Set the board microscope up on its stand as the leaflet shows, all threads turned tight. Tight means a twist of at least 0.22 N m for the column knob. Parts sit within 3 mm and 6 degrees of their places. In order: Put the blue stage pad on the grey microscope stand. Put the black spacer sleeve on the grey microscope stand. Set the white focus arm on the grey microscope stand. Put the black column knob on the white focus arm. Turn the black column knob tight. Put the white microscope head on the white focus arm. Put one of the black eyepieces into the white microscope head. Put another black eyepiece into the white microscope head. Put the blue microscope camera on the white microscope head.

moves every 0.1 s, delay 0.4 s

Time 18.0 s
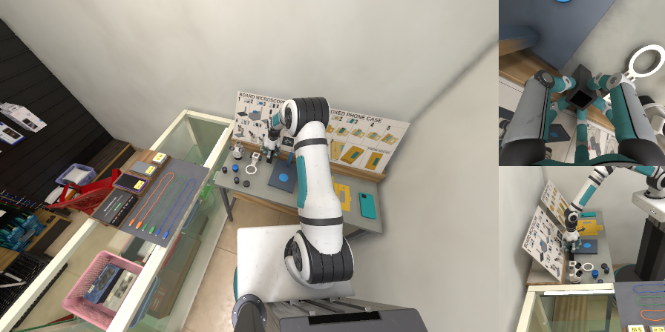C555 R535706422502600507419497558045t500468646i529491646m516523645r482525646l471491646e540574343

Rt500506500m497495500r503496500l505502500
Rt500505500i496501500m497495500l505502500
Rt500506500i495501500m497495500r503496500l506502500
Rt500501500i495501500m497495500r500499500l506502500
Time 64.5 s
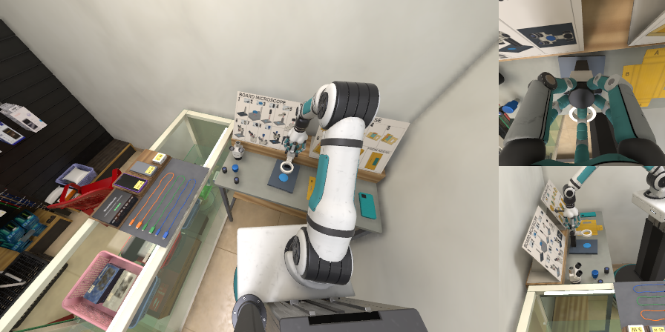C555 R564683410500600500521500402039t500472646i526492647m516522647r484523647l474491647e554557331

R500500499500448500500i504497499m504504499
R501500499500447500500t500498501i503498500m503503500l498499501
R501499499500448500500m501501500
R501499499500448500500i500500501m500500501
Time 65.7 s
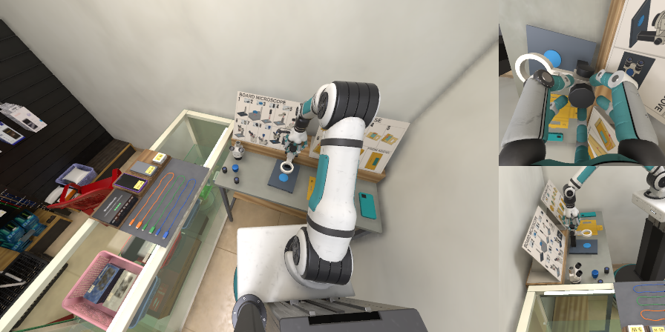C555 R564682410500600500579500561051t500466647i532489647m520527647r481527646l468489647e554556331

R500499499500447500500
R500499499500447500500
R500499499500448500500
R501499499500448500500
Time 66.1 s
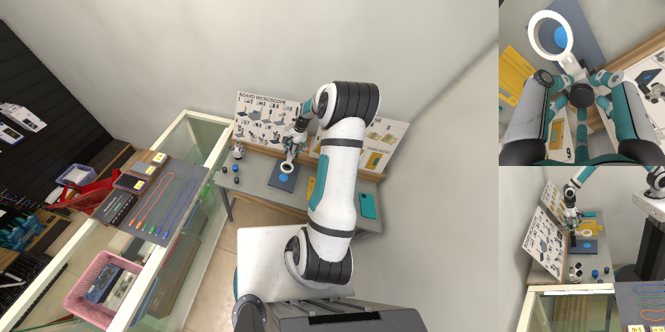C555 R564682410500600500521500598051t500466647i532489647m520527647r481527646l468489647e554556331

R501499499500447500500
R501499499500447500500
R500499499500448500500
R500499499501448500500
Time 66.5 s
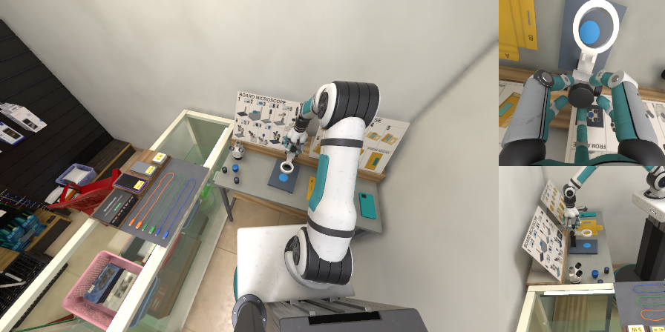C555 R564682410500600500446500584051t500466647i532489647m520527647r481527646l468489647e554557331

R500499499501447500500
R501499499500447500500
R501499499500448500500
R501499499500448500500
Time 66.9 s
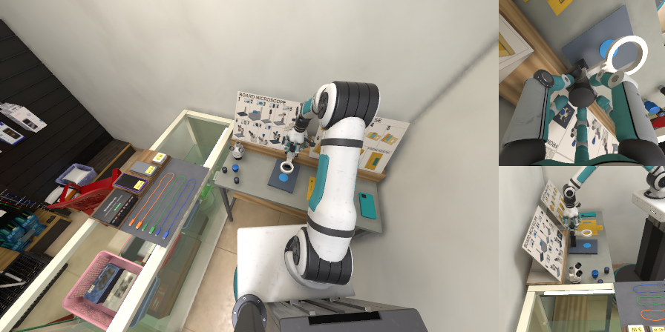C555 R564682410500600500402500520051t500466647i532489647m520527647r481527646l468489647e554557331

R500499498500454500500
R500499499500463500500
R500499499501476500500
hold
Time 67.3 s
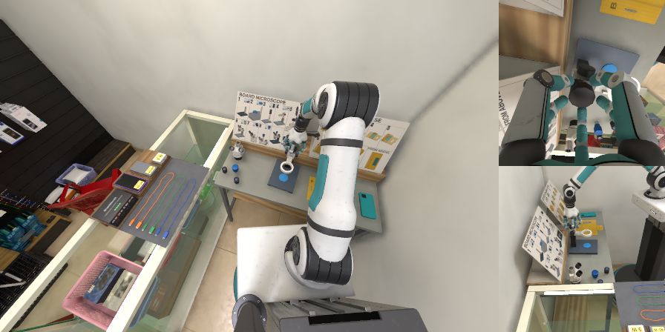C555 R564682411500600500417500445051t500466647i532489647m520527647r481527646l468489647e554557331

hold
R501499499500500500500
hold
Rt500503500i497501500m498498500r500499501l503501500
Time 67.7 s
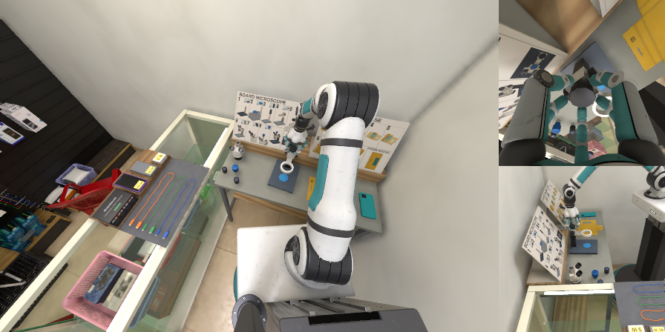C555 R564682410500600500459500409051t500466647i532489647m520527647r481527646l468489647e554557331

Rt500506500i494502500m497496500r502497501l505502500
Rm497496500l505502500
Rt500506500i494502500m497496500r503495500l505502500
R500499499500503500500t500501500i499501500m497496500r504495500l506502500
R500499499500514500500i499500499m498498499r504495499l501500499
R500500498500526500500t500503499i495502498m498498499r502498499l503501499
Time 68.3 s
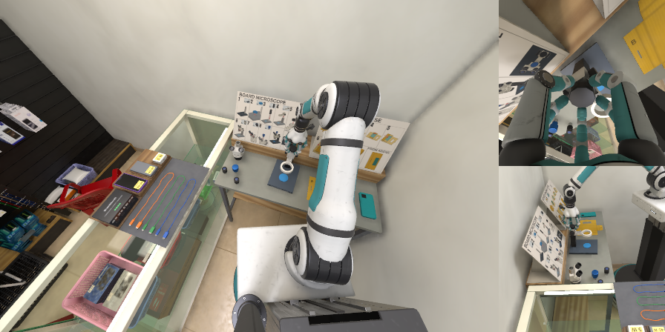C555 R564682410500600500460500408048t500469647i530490647m519526647r481526647l470490647e554556331

R501500498500539500500t500513495i483506493m491489494r507489494l514504493
R501499499500548500500t500521490i474510486m485480487r513481487l525508486
R500499499500552500500t500524487i469511481m482476483r517476482l530509481
R500499498500552500500r517476482l530508482
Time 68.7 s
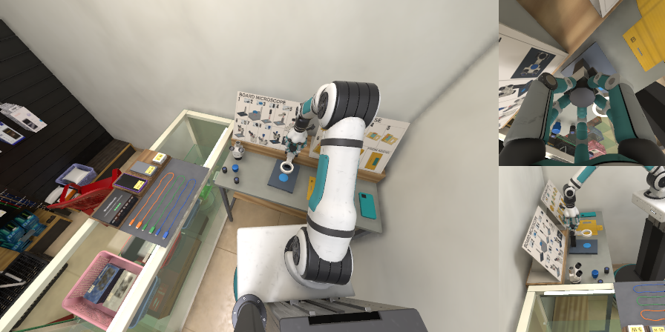C555 R564682411500600500452500412041t500471647i528491648m517523647r484522648l474492648e554556331

R500498498500552500500t500522488
R500498498500553501500m484476484l530507483
R500498498500553501500
R500498498500553500500
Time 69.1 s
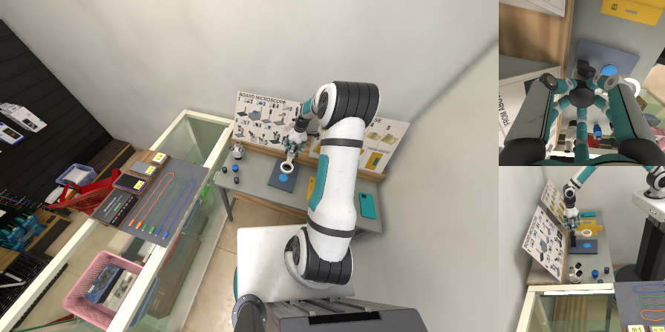C555 R564683410500600500408500461037t500474647i525491647m515522646r485521646l475493646e554557330

R500498499500553500500
R499498499500553500500
R499498498500552500500
R500498498500552500500i472511482m485476483l530506482
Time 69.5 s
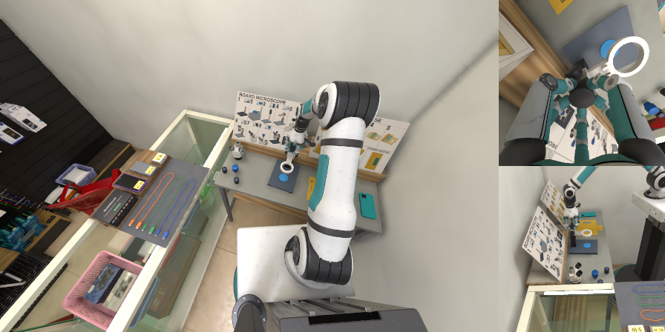C555 R564683410500600500407500538036t500474646i525491646m515522646r485521646l475493646e554557330

R500498499500553500500
R499498499501553500500
R499498499501553500500
R500498499500553501500
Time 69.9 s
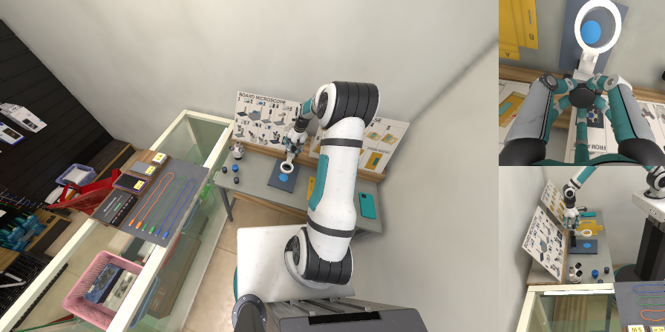C555 R564683410500600500462500592036t500474646i525491646m515522646r485521646l475493646e554557331

R500498499500552501500
R499498499501552500500
R499498499501553500500
R499498499500553500500
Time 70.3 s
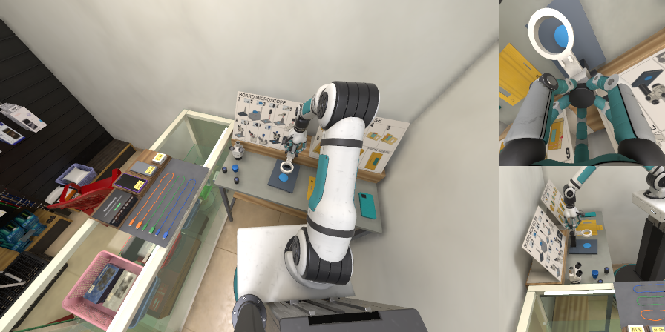C555 R564683410500600500539500592036t500474646i525492646m515522646r485521646l475493646e554557331

R500498499500553500500m486475484r516476483l530505483
R500498499500553500500
R500498499500552500500
R500498499500552500500
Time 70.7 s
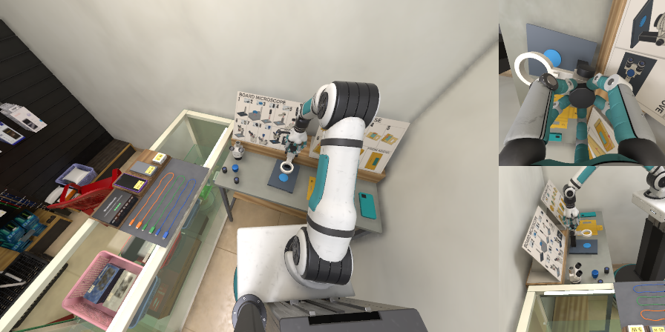C555 R564683410500600500593500537036t500474646i525492646m515522646r485521646l475493646e554557331

R500498499500553500500
R500498499500553500500
R500498499500545500500
R500498499500535499500
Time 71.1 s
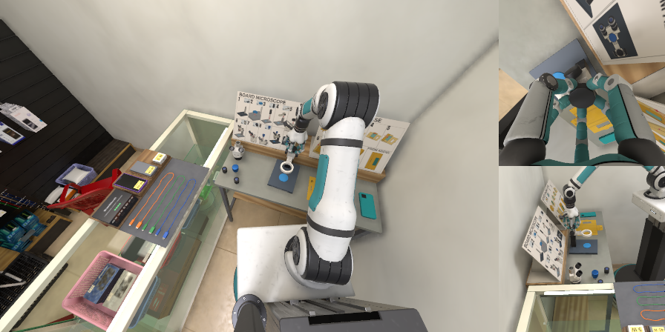C555 R564683410500600500592500460036t500474646i525492646m515522646r485521646l475492646e554557331

R500498499500522499500
R500498499500509500500
hold
hold
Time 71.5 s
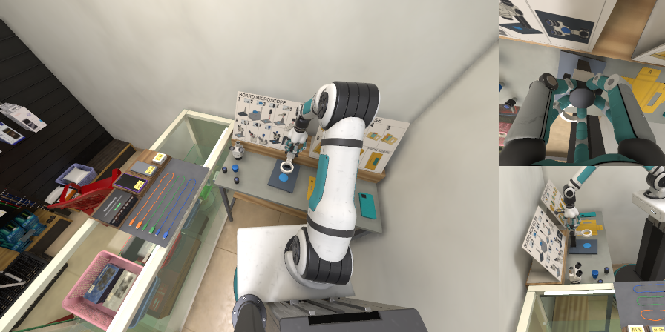C555 R564683410499600500540500408036t500474646i525492646m515522646r485521646l475492646e554557331

Rt500515493i480507490m491483491r511483490l521503490
Rt500504498i495502498m498496498r503496498l505501498
Rt500499500i501500500m500501500r500501500l499500500
R500498499500498500500
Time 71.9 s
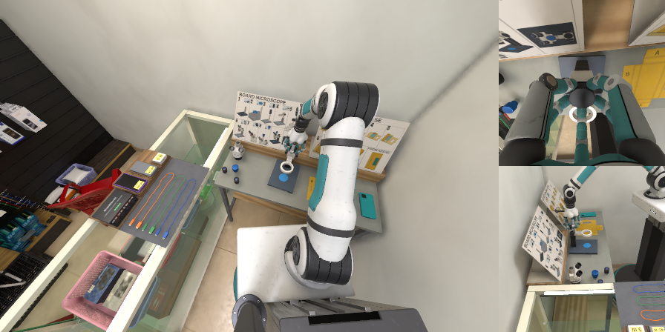C555 R564683410500600500521500402037t500473647i526491647m516522646r484521646l475492647e554557331

R500499499500488500500t500499500m500500499r500500499
R500499499500476500500i500500499r500500499l500500499
R500499499500462500500t500497499i502498499m502502499r498502499l497499499
R500499499500452500500t500494499i505497499m504504500r496505500l494498500
R501499499500448500500t500495500m505504500r496505500
R501499499500448500500t500498500i503499500m503502500r498503500l497498500
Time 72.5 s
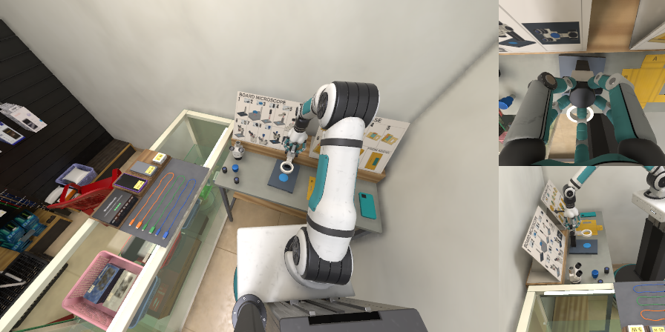C555 R564683410500600500533500406041t500471647i528491647m516524646r483523647l473492647e554557331

R501499498500448500500m500500501r500501500l499499500
R501499498500447500500
R501499499500447500500
R500499499500448501500
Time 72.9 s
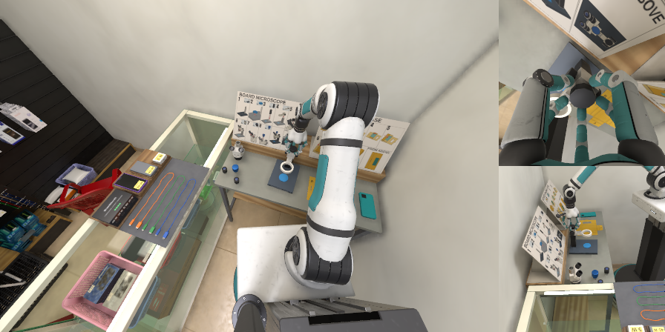C555 R564683411500600500587500450052t500466646i532489646m520528646r480527646l468490646e554557331

R500499499500448501500
R501499499500447500500
R501499499500447500500
R500499499500448500500
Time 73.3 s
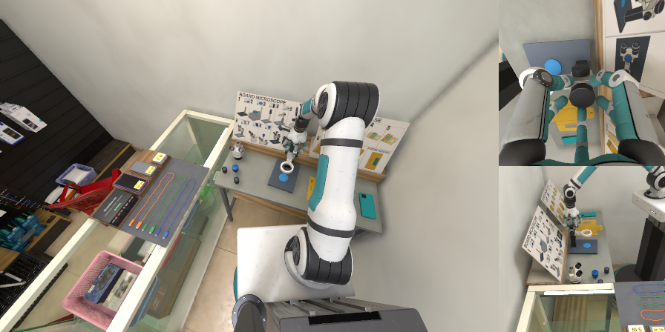C555 R564683410500600500596500527051t500467646i532489646m520528647r480528646l468490646e554557331

R500499499500448500500
R500499499500447500500
R501499499500447500500
R501500499500448500500
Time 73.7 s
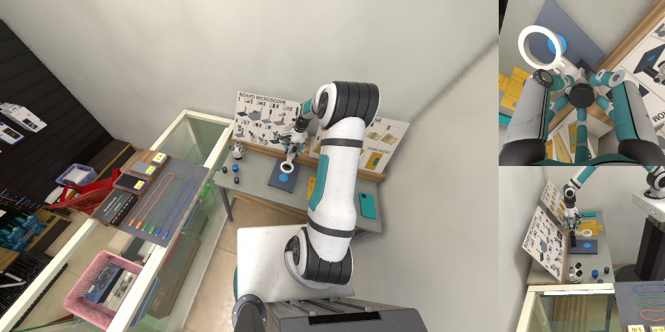C555 R564683410500600500549500587051t500467646i532489646m520527647r480528646l468490646e554557331

R501499499500448500500
R500499499500447500500
R500499499501447500500
R500499499501448500500
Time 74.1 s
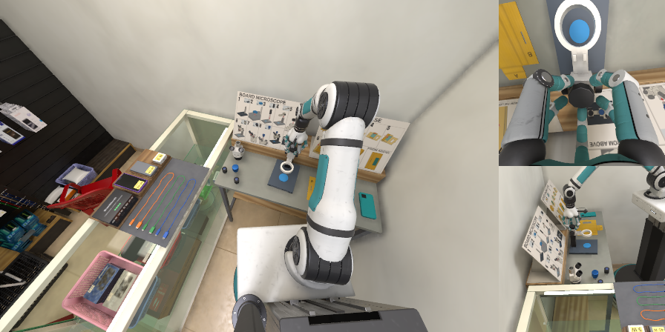C555 R564683410500600500472500596051t500467646i532489646m520527647r480528646l468490646e554557331

R501499499500448500500
R501499499500447500500
R501499499500447500500
R500499498500448500500
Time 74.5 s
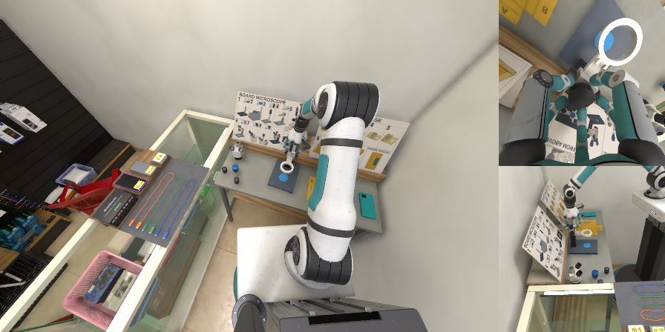C555 R564683410500600500412500548051t500467646i532489646m520527647r480528646l468490646e554557331

R500499498500448500500
R500499499501447500500
R501499499501453500500
R501499499500464500500
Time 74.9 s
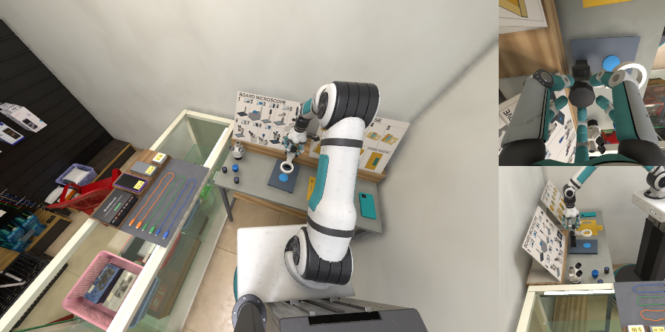C555 R564683411500600500404500471051t500467646i532489646m520527647r480528646l468490646e554557331

R501499499500477500500
hold
R500499499500498500500
hold
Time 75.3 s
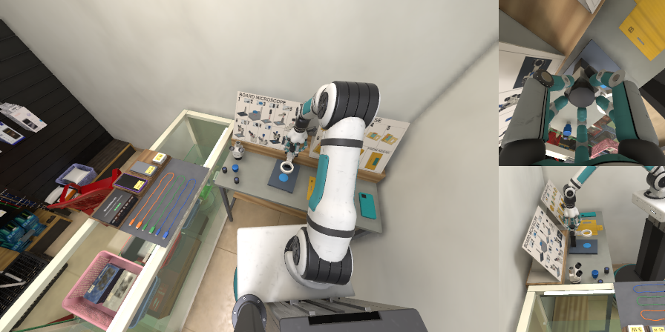C555 R564683410500600500447500415051t500467646i532489646m520527647r480528646l468490646e554557331

hold
hold
hold
R501500499
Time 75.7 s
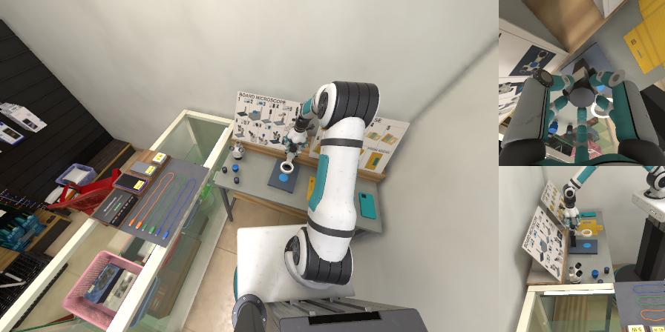C555 R564683410500600500460500408051t500467646i532489646m520527647r480527646l468490646e554557331

hold
R501500499
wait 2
Rt500501500i499501500m498497499r501499500l501500500
Rt500504500i497502500m497495499r502497500l504501500
hold
R501499499500502500500t500504500i496501500m497496500r502496500l504501500
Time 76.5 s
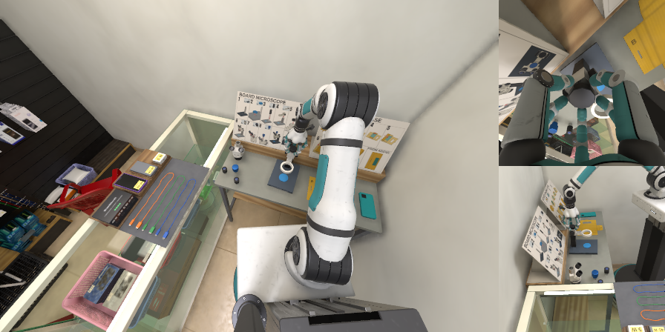C555 R564683410500600500460500408051t500467646i532489646m520527647r480527646l468490646e554557331

R501499499500512500500t500504500i496501500m498497500r502496500l504501500
R501499499500524500500t500504500m500501500r502497500l504501500
R500499499500538500500t500499500i496501500r503497500l504502500
R500499498500548500500i496501500r500501500l499500500
R500499498500551500500t500503499i498501499m497497499r502497499l503501499
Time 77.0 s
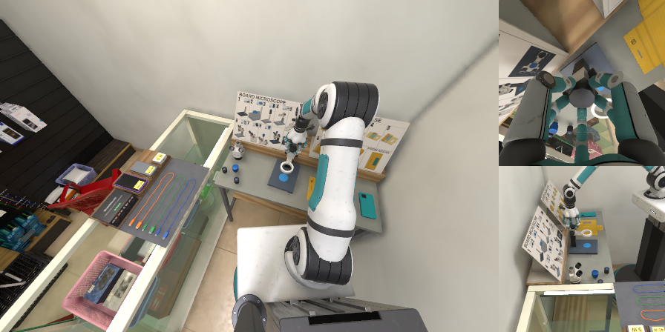C555 R564683410500600500459500409043t500470646i529491646m517523646r482525646l471491646e554557331

R501500499500552500500t500513495i487505493m491487493r508488493l515504493
R500500499500553500500t500520491i477509486m485479487r515479486l526507486
R500499499500553500500t500522489i473510483m483476484r517475483l530508482
R500499499500552500500t500521489i474510484
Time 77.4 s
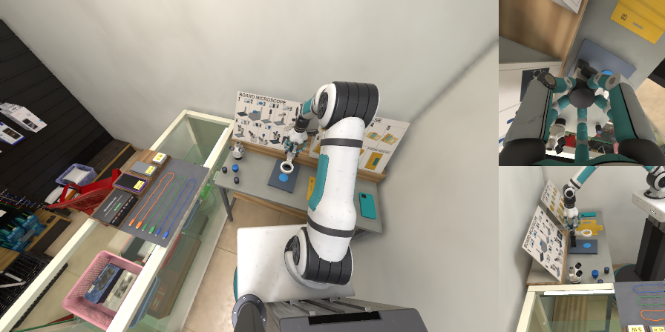C555 R564683410500600500419500442042t500471647i527490647m517524647r484523647l473492647e554557331

R500498499500552500500r515476484
R500498498500552500500l528506483
R501498498500553500500
R501498498500553500500
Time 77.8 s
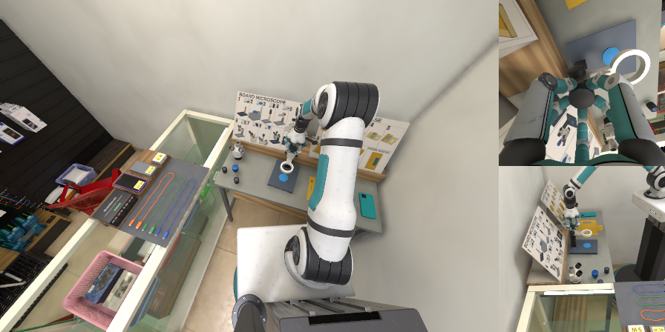C555 R564683410500600500401500517037t500474646i525490645m515522645r486522646l474493646e554557331

R500498498500552500500
R500498498500552501500
R500498498501553501500
R500498498500553500500
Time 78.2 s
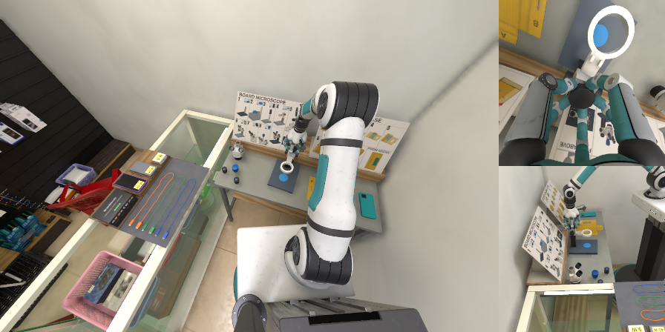C555 R564683410500600500442500581036t500474646i524490645m515521645r485522646l474493646e554557331

R500498499500552500500
R500498499500552500500
R500498498500553500500i475511485l529505483
R500498498500553500500
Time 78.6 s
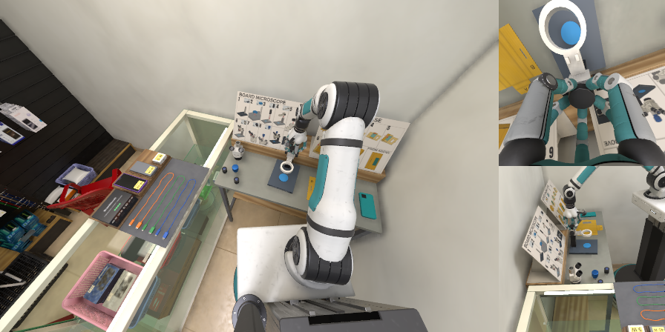C555 R564683410500600500517500599036t500474646i524491645m515522645r485522646l474493646e554557331

R500498498500549500500
R500498499501540500500
R500498499501529500500
R500498499500515500500
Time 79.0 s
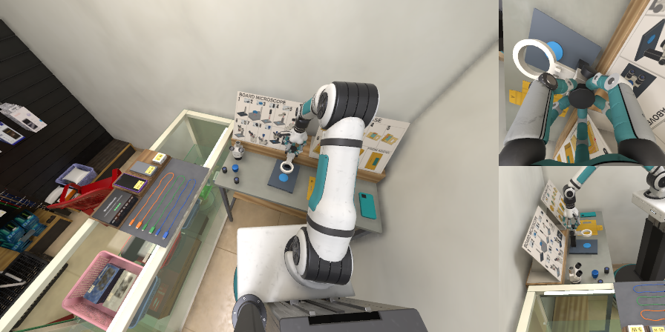C555 R564683410500600500582500558036t500474646i524491645m515522645r486522646l474493646e554557331

hold
hold
R500498498500509500500
R500498498500520500500
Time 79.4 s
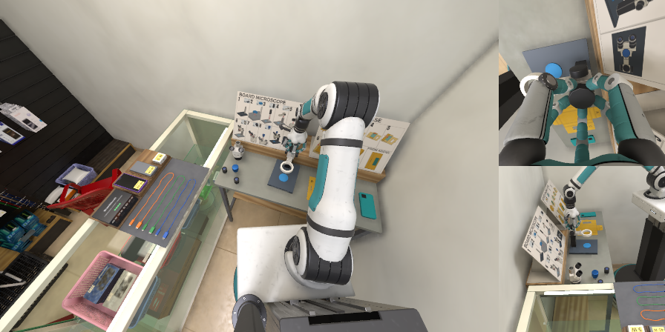C555 R564683410500600500600500501036t500474646i525491645m515522645r486522646l474493646e554557331

R500498499500532500500
R500498499500540500500
R500498499500544500500
R500498499500543500500
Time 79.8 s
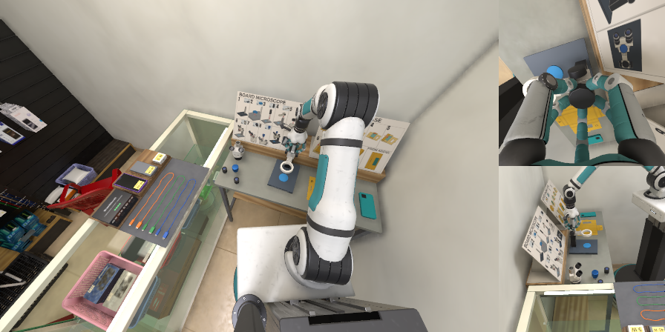C555 R564683410500600500600500492036t500474646i525491645m515522645r486522646l475493646e554557331

R500498499500535500500m483477484l529503484
R500498499500526500500
R500498499500514500500i476514485r512475485l529502484
R500498499500505500500
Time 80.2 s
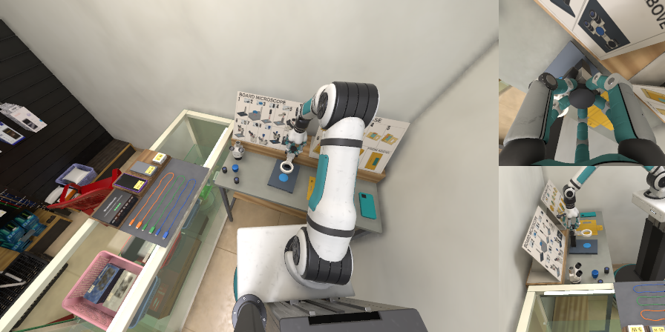C555 R564683410500600500581500441036t500474646i524490645m516521645r486522646l474494646e554557331

Rm480479483l529500484
hold
R501498499500502500500
R501498499500510500500i476516485m480479484r511474485l529499484
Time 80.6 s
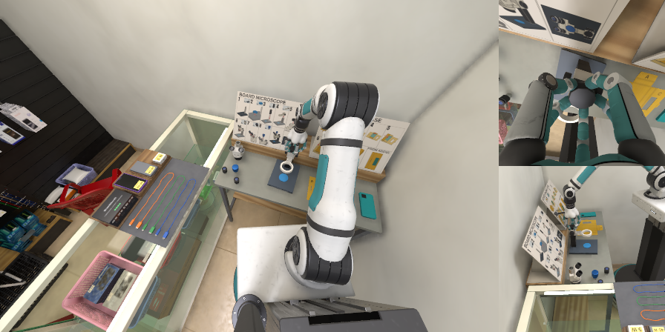C555 R564683410500600500553500415036t500474646i524489646m517520645r488522645l475495646e554557331

R501498499500517500500
R501498499500521500500
R501498499500520500500
R501498499500513500500t500521488i476517484m479480483r510474484l530498484
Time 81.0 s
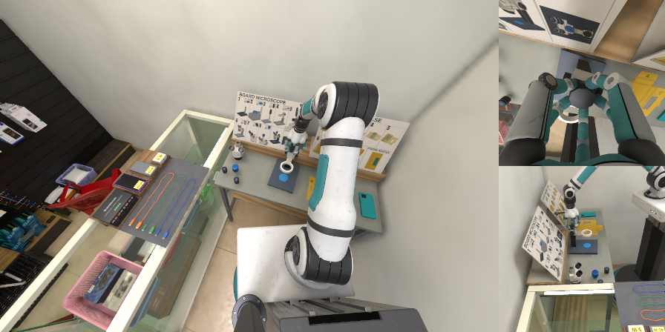C555 R564683410500600500551500414036t500474646i525489646m517520645r488522646l475494646e554557331

hold
Ri477518485r509473484l530497484
hold
Rt500516492i481510490m484484489r510481489l522503489
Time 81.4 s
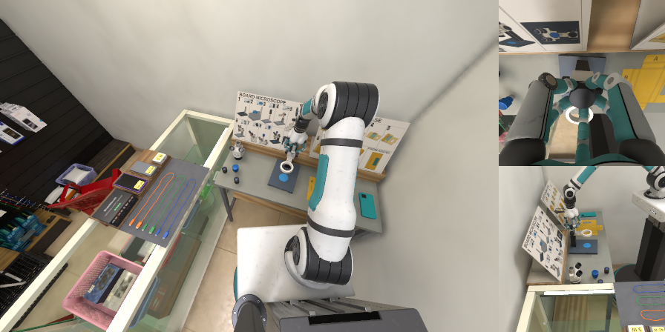C555 R564683410500600500527500404036t500474646i525489646m517520645r488522646l475494646e554557331

Rt500506498i494505497m494495497r502492497l508500497
Rt500499500i500501500m500500501r499500500l500501500
R501498499i501500500m500501500r499500500l500499500
R501498499500502500500r499500500l500499500
Rt500500499i501501499m500501499r499500499l500498499
R500498499t500498499i503500499m501502499r498502499l498497499
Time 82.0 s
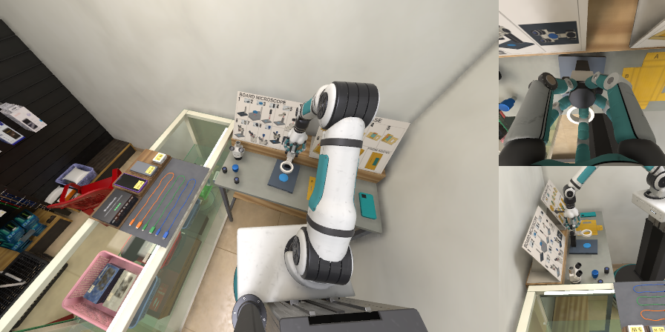C555 R564683410500600500526500403037t500473646i525488646m518520646r488523646l474495646e554557331

R500492499t500493500i507500500m503507500r494505500l494495500
R501483499t500488500i511499500m505510500r490509500l490494500
R500473498t500488501i512499501m506511501r490509501l489495501
R498468499500499500500t500489500i512498500m506511500r491509500l489496500
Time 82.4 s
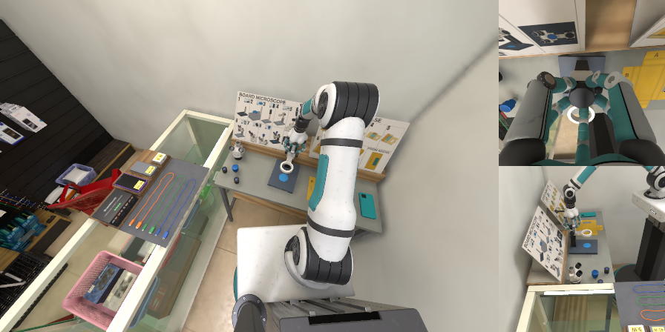C555 R564683410500600500524500403041t500471646i526487646m519522646r487525646l472495647e554557331

R492474501500495500500t500489500i512497500m507511500r492509500l489496500
R484485504500491500500t500489500i512497500m507510500r493509500l488496500
R472497507500486500500t500489500i512496500m507510500r493509500l488496500
R461504510500482500500t500489500i512496500m507510500r493509500l488496500
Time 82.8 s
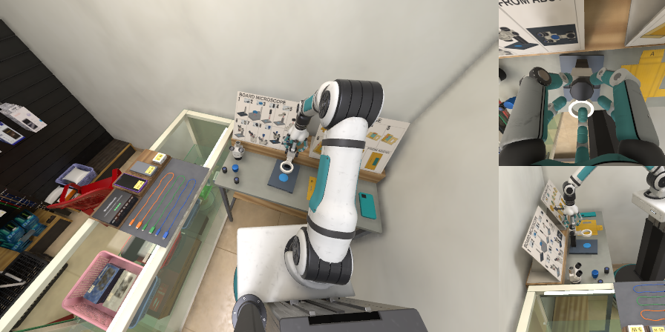C555 R564677410500600500524500403061t500460646i536487646m523530646r478532646l464489646e554554328

R455507511500479500500t500489500i511496500m507510500r493509500l489496500
R453508511500477500500m504506500
R453508511500476501500i504499500
R453508512500477501500
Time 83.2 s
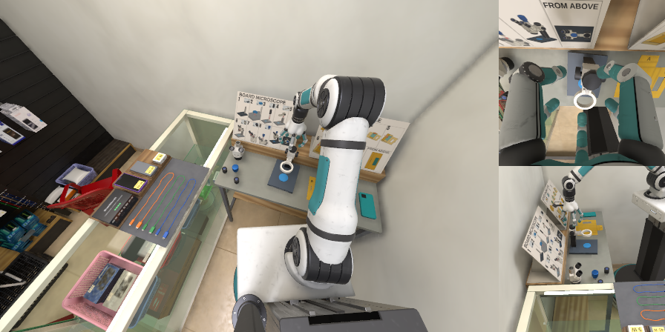C555 R557670413500600500536500407088t500447646i550484646m531542646r470542646l451484647e550552327

R453508512500477501500
R453508512500477501500
R453508512501477500500
R453508512501477500500
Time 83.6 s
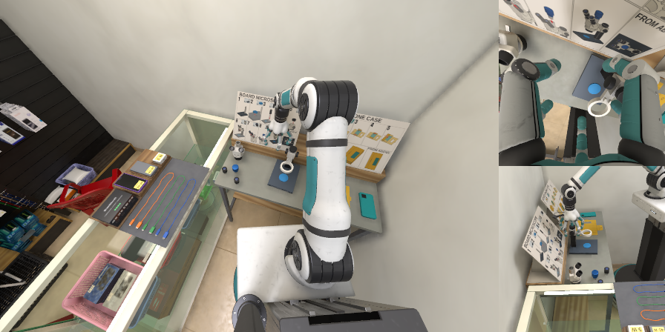C555 R537673418500600500565500424109t500437647i560480646m537551646r464550646l440481647e542557331

R453508512500477501500
R454508512500477501500
R454508512501477501500
R456508511501478501500
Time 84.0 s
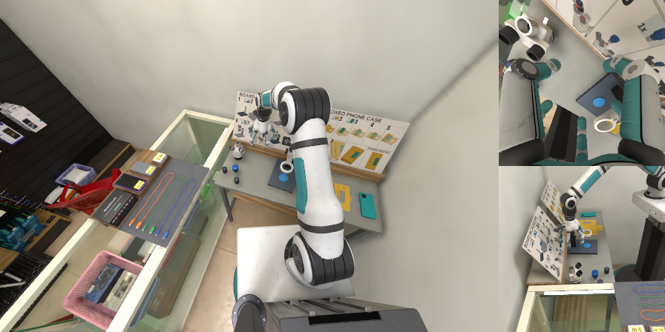C555 R516677424501600500587499451110t500437646i560480646m537551646r463551646l440480647e533564336

R464509509500481501500
R473511506500486500500
R485513503501492500500
R495512501501497501500
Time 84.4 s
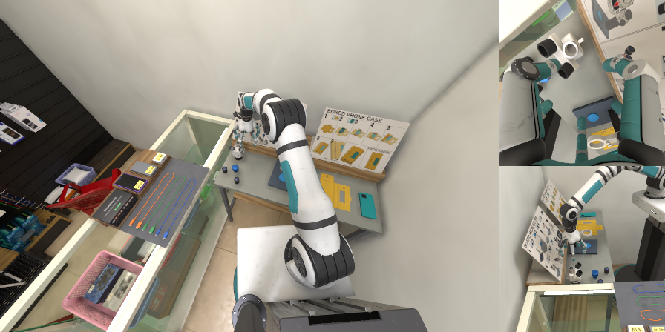C555 R495681429500600500599500484110t500437646i560480646m537551646r463551646l440480647e523575341

R500507500
hold
hold
hold
